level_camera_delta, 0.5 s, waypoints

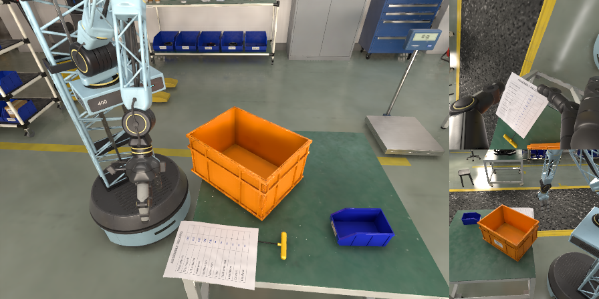R -264 648 494, -3 91 -41, -19 39 90, 65, tips 0 -51 176, 30 123 159, 0 37 178, -30 123 159. Camera 1441, -2 64 77, 100 3 0

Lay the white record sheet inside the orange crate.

R497524500515520474490t500510500i500502498m500499501r500502498
